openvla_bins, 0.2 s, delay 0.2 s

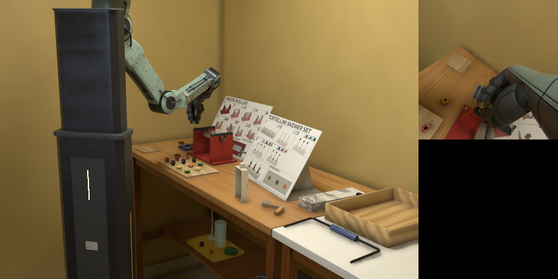R -69 -96 2573, 0 97 23, -51 -20 83, 11, tips 20 42 148, 33 71 149, 7 73 149, -13 52 67. Base. Camera 1523, 1 -97 -23

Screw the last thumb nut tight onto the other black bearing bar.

129 136 129 129 128 127 0 128 128 128 128 128 128 128 128 128 128 128 128 128 128 128
